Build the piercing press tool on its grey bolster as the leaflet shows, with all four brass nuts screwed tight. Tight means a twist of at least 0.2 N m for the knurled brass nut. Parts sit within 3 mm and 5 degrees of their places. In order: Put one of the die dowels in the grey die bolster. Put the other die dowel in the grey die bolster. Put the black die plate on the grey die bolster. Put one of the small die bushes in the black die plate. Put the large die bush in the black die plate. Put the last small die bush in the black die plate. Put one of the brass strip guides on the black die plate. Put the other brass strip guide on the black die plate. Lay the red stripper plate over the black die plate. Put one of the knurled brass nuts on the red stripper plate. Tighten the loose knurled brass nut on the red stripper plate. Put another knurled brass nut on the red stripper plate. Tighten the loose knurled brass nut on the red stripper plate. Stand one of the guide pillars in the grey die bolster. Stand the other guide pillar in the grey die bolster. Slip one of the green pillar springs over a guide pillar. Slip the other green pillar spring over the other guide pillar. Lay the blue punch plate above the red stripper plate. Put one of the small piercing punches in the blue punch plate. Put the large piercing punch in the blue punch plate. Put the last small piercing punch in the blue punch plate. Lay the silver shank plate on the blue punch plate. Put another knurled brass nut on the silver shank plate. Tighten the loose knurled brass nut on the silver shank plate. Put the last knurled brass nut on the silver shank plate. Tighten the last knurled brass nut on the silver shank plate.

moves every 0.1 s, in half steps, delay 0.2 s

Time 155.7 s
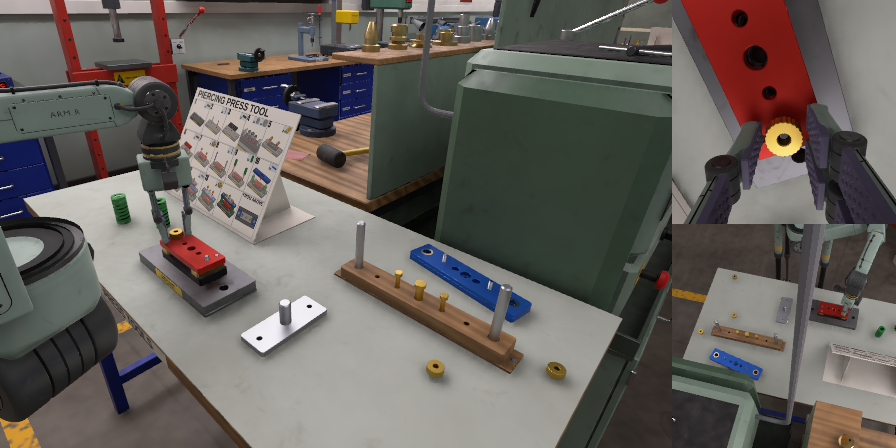C528 R421594433500600500411500455031e352538375

R500500500500500500470
R500500500
hold
hold
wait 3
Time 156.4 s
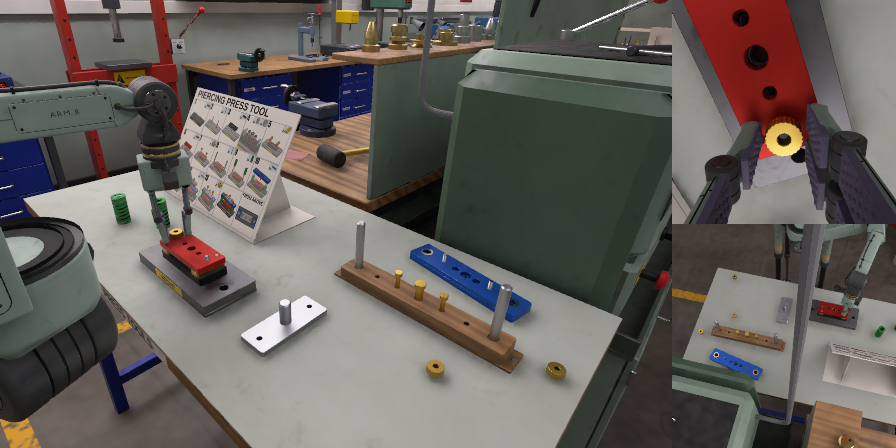C528 R421594433500600500411500455028e352538375

hold
R500500500500508500500
R500500500500548500500
R500500500500590500500e492536512
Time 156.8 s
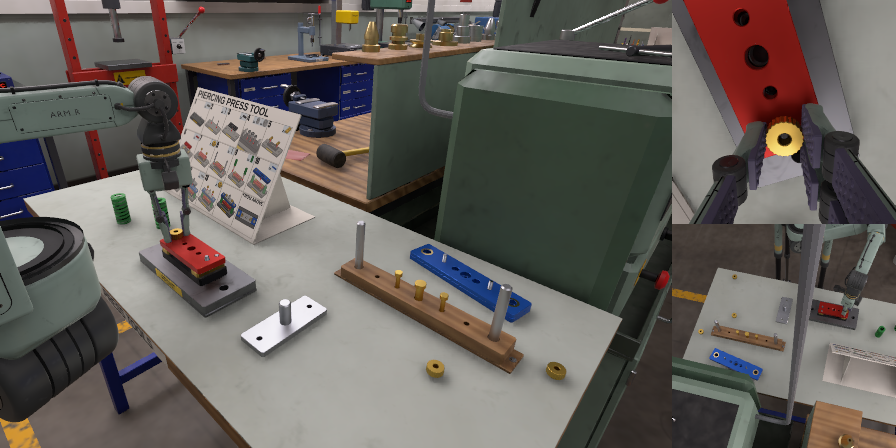C528 R421594433500600500410500456023e352538375

R500500500500606500500
R500500500500612500500e494542516
R500500500500612500500
R500500500500612500500e496518504
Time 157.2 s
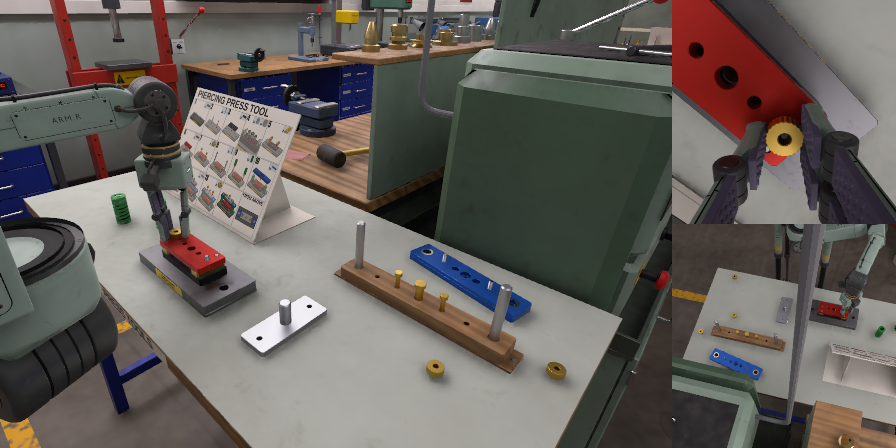C528 R421594433500600500402500519023e350547378

R500500500500610500500e500498498
R500500500500610500500e500502500
R500500500500614500500e500496498
R500500500500610500500e500504502
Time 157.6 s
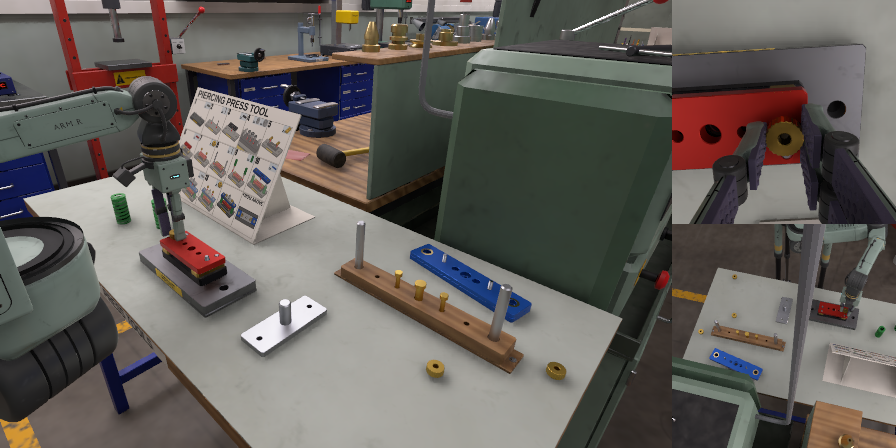C528 R421594433500600500450500587023e350550379

R500500500500614500500e500496498
R500500500500612500500e500500500
R500500500500612500500e500496498
R500500502500614500500e500500500
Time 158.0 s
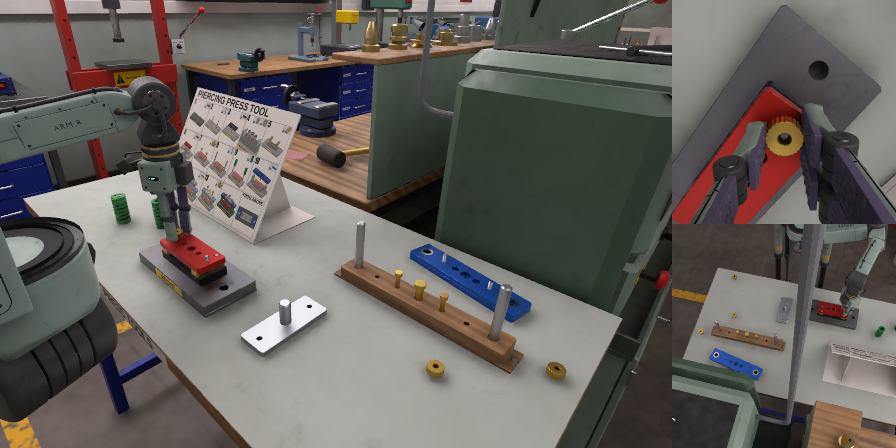C528 R421594433500600500531500595023e350549379

R500500502500612500500e498504500
R502500500500614500500e500500500
R500500498500614500500e498510502
R500500498500614500500e500500500
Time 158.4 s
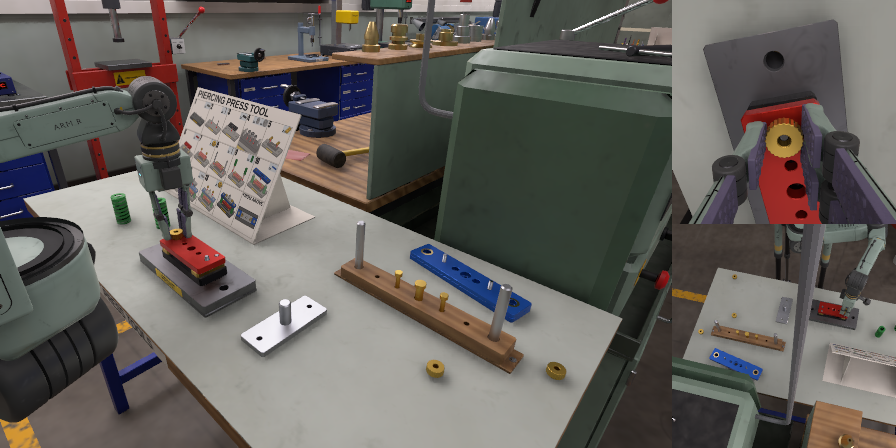C528 R421594433500600500592500540024e350549379

R500500498500614500500e500502500
R502500500500606498500e500518506
R502500500498564500500
R500500498498524500500
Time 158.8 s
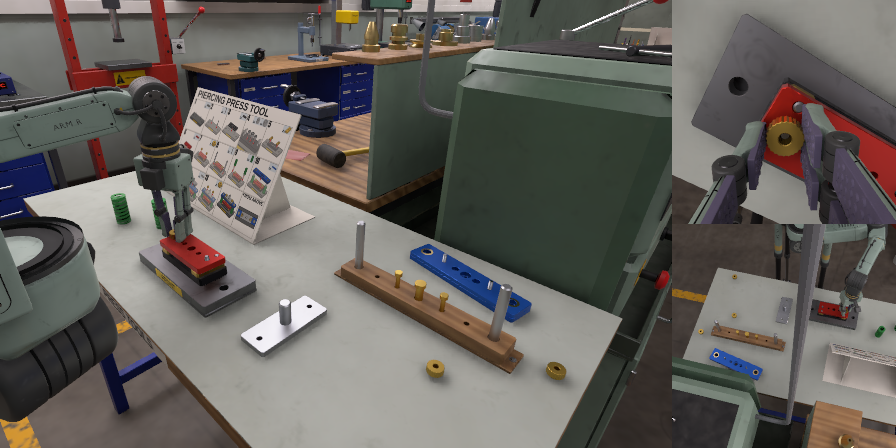C528 R421594433500600501591500458024e350551380

hold
hold
R500500498500500500510
R500500498500500500507
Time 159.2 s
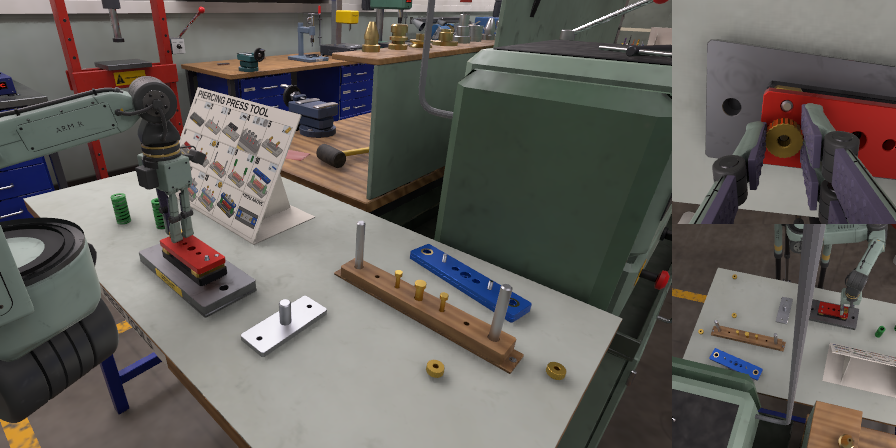C528 R421594433500600500581500441023e350552380

hold
hold
hold
hold
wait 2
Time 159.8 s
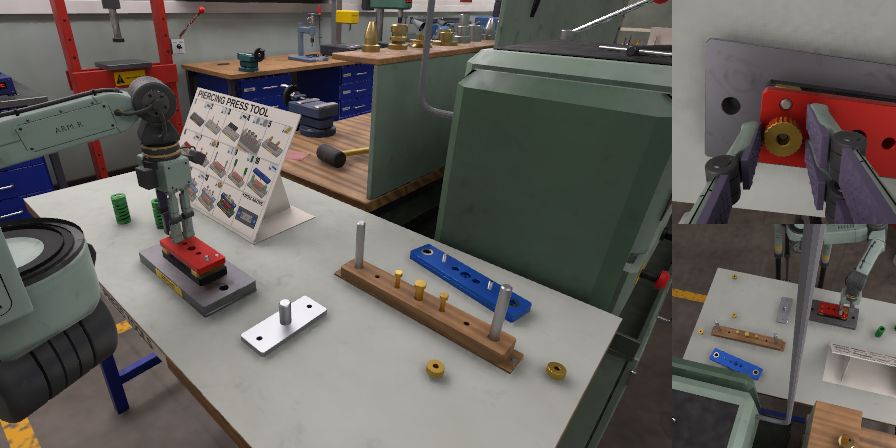C528 R421594433500600500581500441031e350552380

R502474498500500500511
R510450490500496500500e508470500
R537460467500478500500e512460502
R563486444500460500500e518460506
R576500432500452500500e522456507
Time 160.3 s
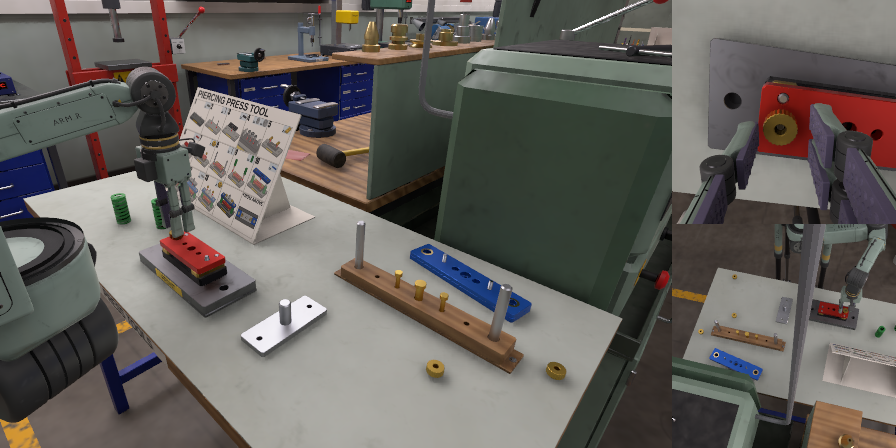C528 R423588431500600500583500444041e352547380

R576504432500450500500e526454509
R576504430498450500500
R576504430498450498500e537480533
R576504430500450498500e541498547
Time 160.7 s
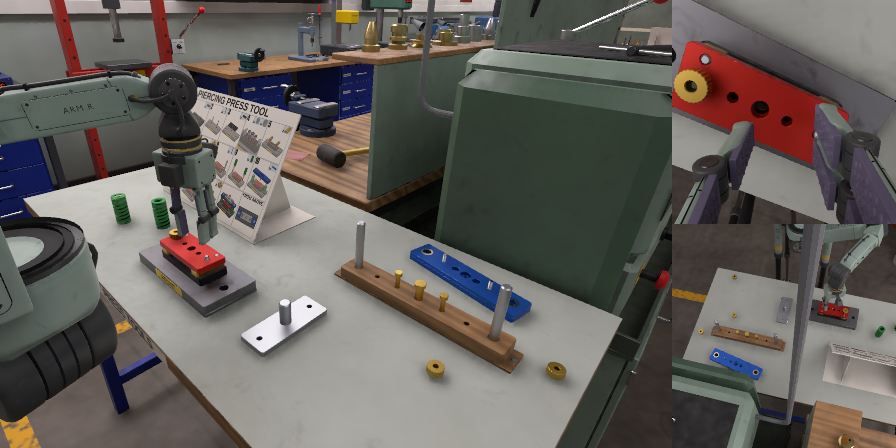C528 R439588416499600501597501477042e358537383

R578506426500448498500e549500553
R574506426498450498500e557506557
R572506424498450498500e565510560
R570506424498450500500e573500556
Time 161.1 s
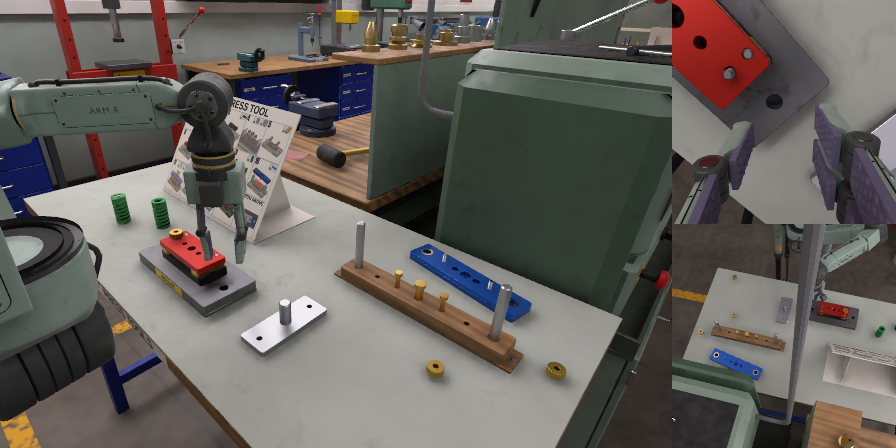C528 R456589401500600501599500515042e369536394

R568504422498450500500e583502556
R564504420500450498500e591512558
R562506418500448498500e597502548
R560506417498450498500e603496538
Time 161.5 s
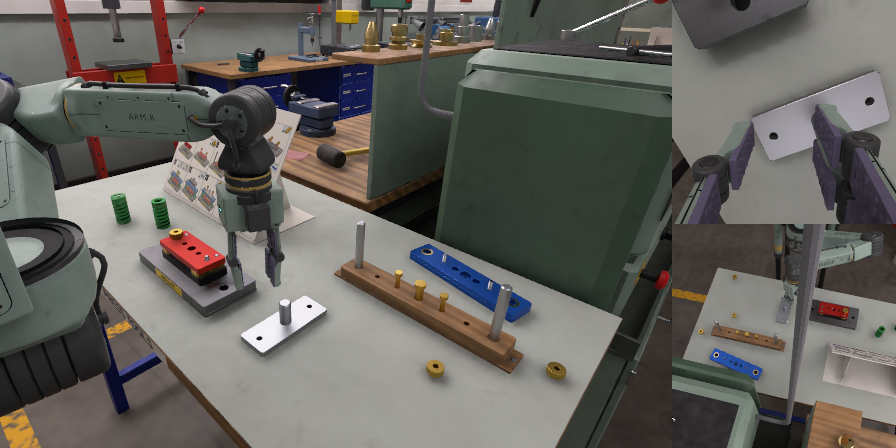C528 R471590384499600500586500550042e387537407

R558504413498450498500e615506535
R556504411498448500500e627512531
R552506411500450500500e628506519
R550506409500450498500e626500505
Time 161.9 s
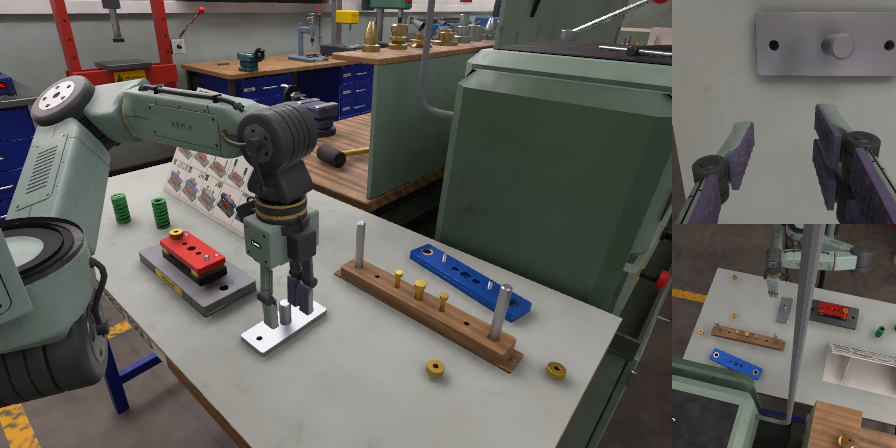C528 R484591365500600501561500579042e413537414

R548504405498448498500e630504495
R546504405498448498500e634514487
R544506409498450498500e625512475
R544506407498448498500e619504463
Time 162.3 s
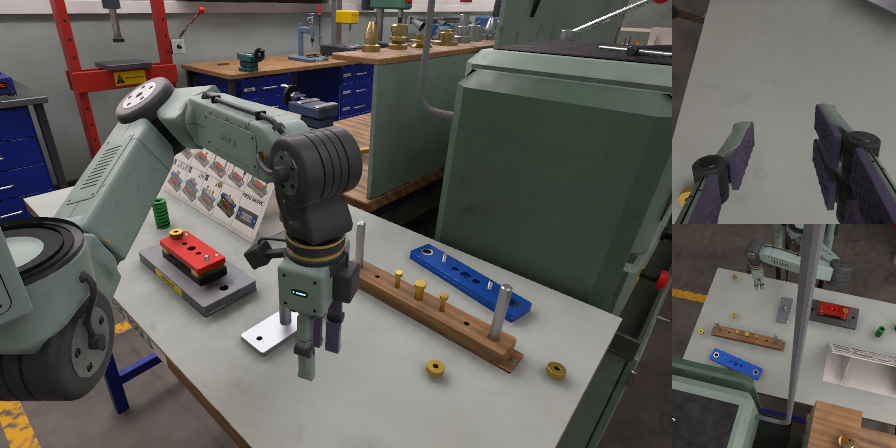C528 R495592344500600501527500596042e442537413

R544504405500448500500e621504451
R544510411500450500500e609510449
R540520417498454498500e599524450
R527532445498472498500e565528466
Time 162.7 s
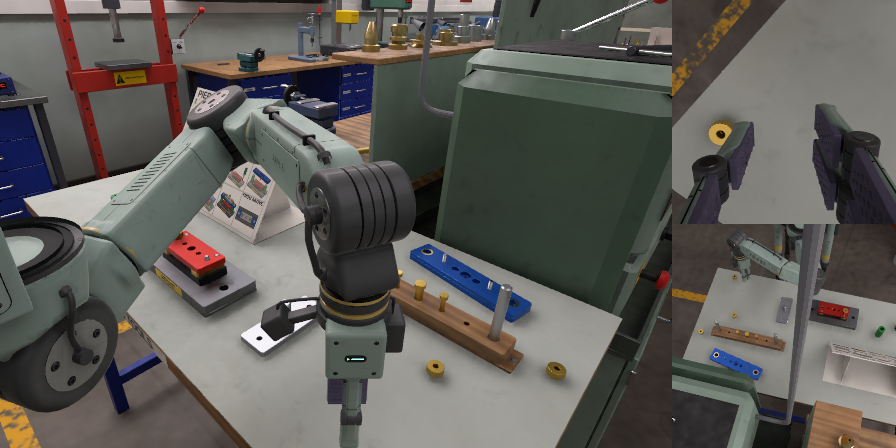C528 R505593324499600501489499599042e468538403

R513540472
R504528492
hold
hold
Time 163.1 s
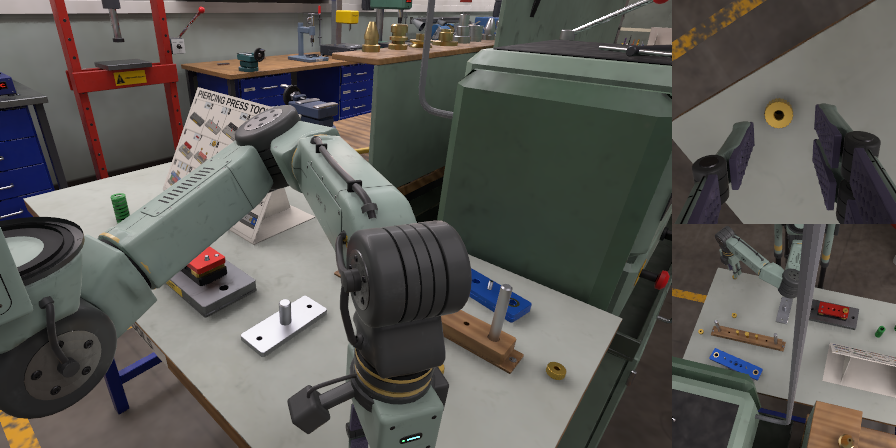C528 R510600314499600501472499596042e478543398

hold
R502522498
R502542496
R502548498
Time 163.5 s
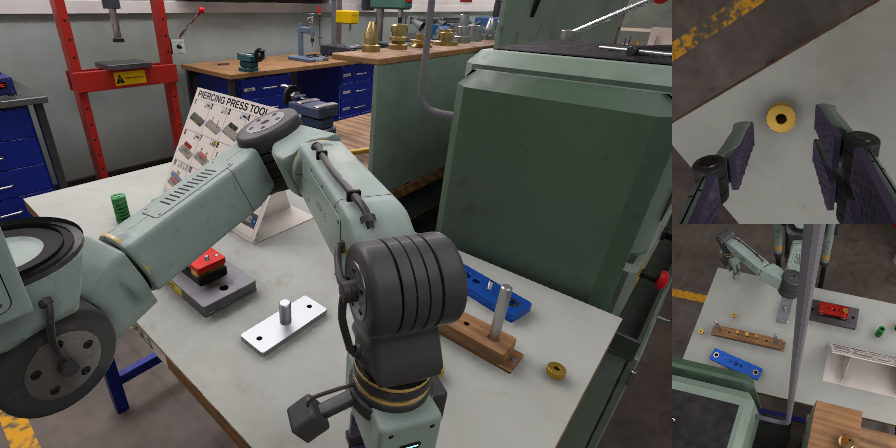C528 R510601314500600500472500596042e478543398

R500538498
R498522498
hold
hold
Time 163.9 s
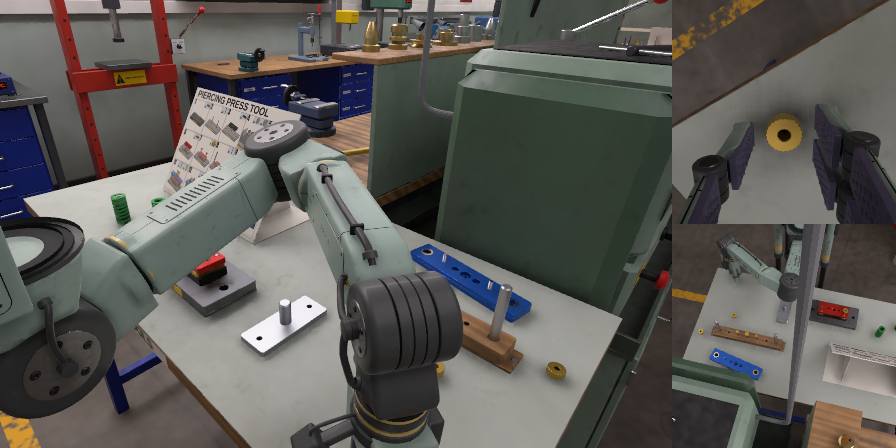C528 R510610313500600500473500596042e480547398

hold
R500500502500500500460
R500500500500500500460
R500500500500500500460
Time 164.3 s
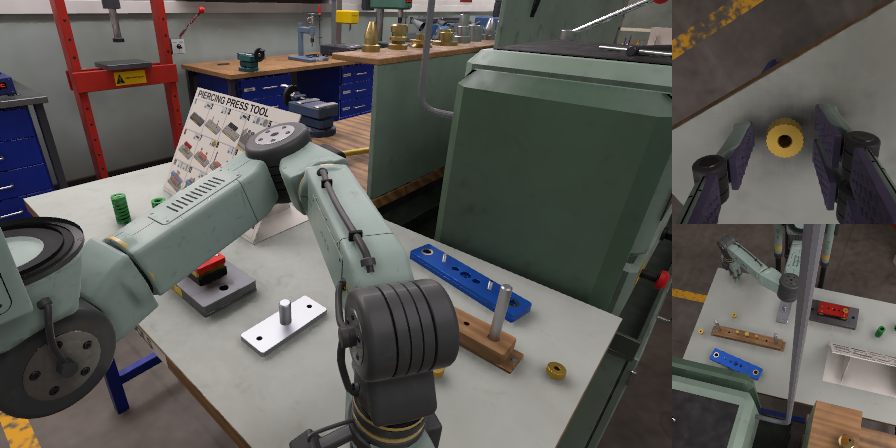C528 R510610313500600500472500596041e480547398

hold
hold
hold
hold
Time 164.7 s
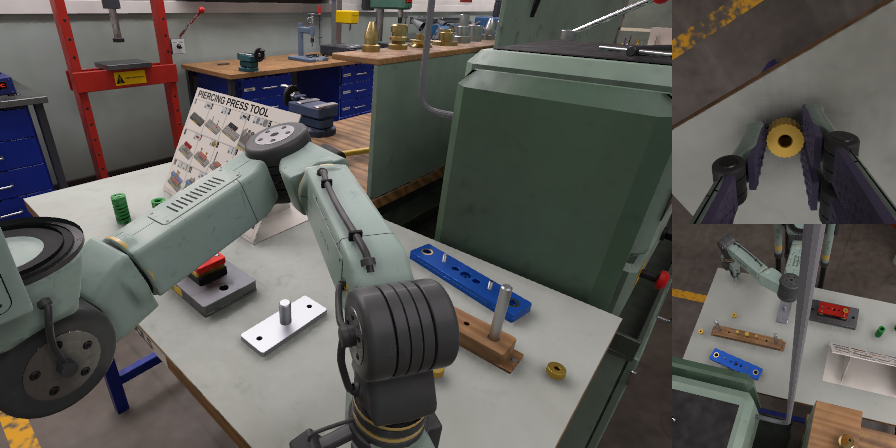C528 R510610313500600500472500596024e480547398

hold
R498488506500496500500
R492464520500488500500
R483456544500472500500e447474531
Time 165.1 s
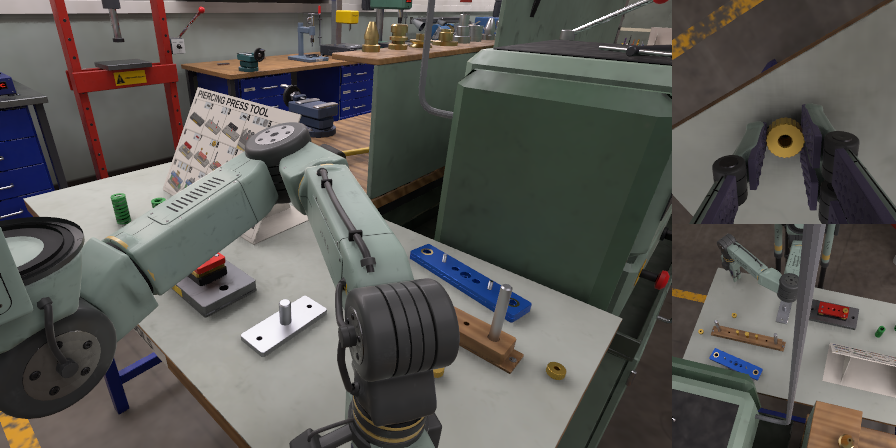C528 R510609314500600500471500596023e479547399

R472468575500452500500e413476550
R464480595500438500500e391484557
R462482601500432502500e379488553
R462482601500430502500e375488543
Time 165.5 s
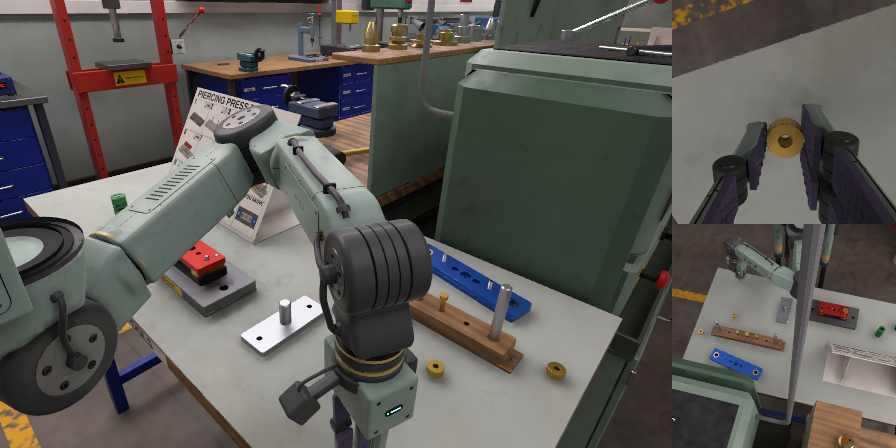C528 R504602328501600500442501581023e461543409

R460482601502432502500
R458482599502434502500
R454482601502430500500
R450480597500430500500
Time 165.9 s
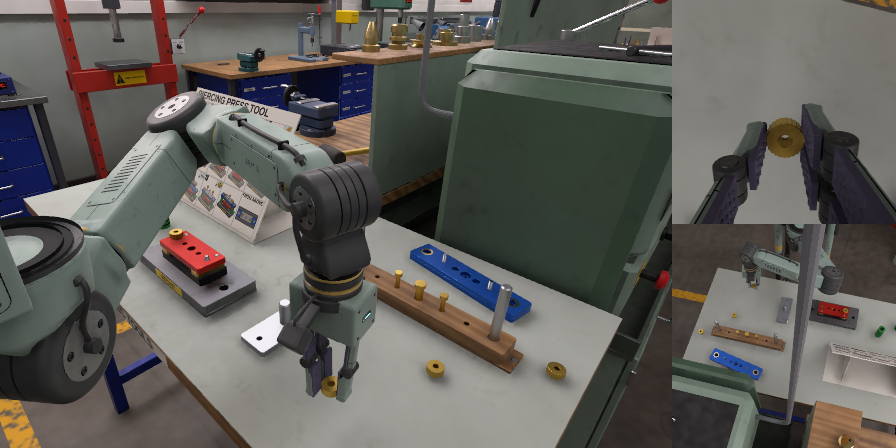C528 R495598350500600500409500542023e433541416

R446480595500432502500
R442480591500432502500e373492477
R438480590502430500500
R434482584502432502500
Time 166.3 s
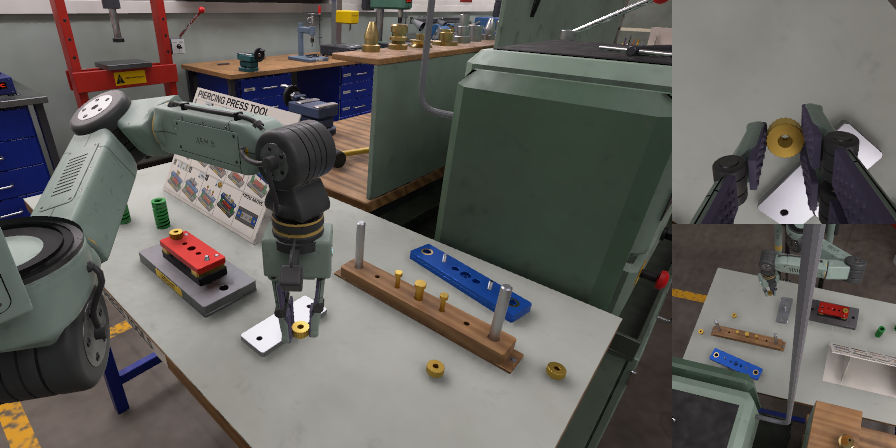C528 R484594371500600499400500491023e404541414

R432482580500434502500
R428482578500434502500
R422480576502432500500
R420480574502432500500e412492434
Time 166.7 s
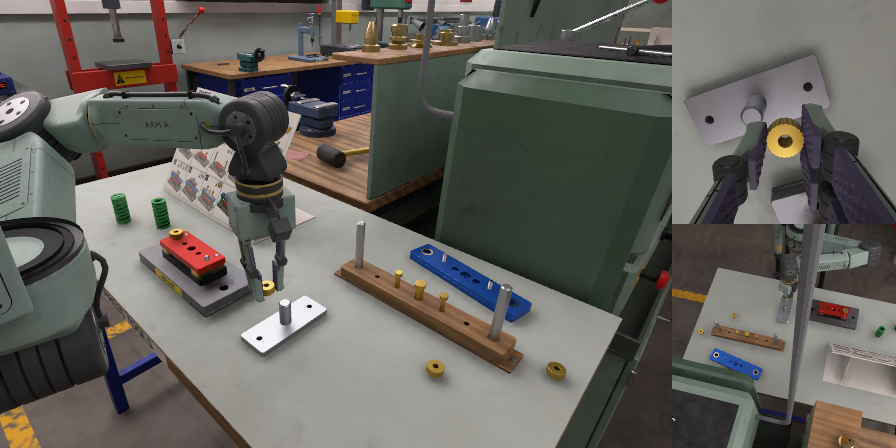C528 R468590389500600499418500443023e380541405

R420482574500432502500e424488434
R422484572500434502500
R422488572502432502500
R435504558502446502500
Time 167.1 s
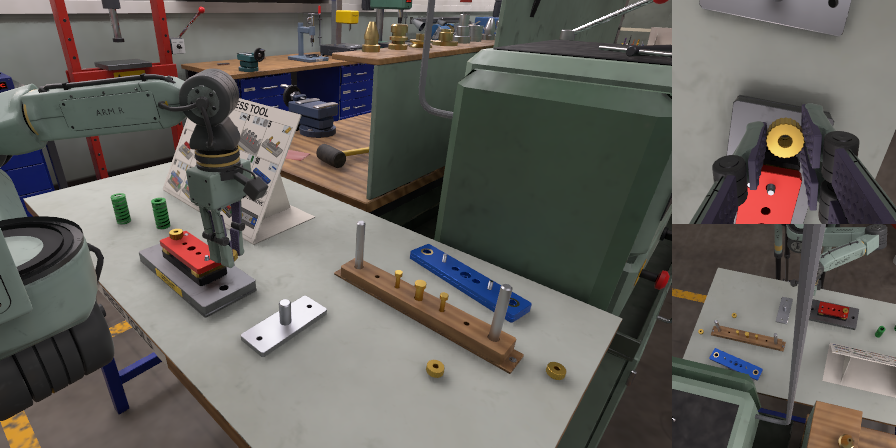C528 R451586405501600499457500410023e363540391

R461530535500472502500
R482536516500492500500
R496518506
hold
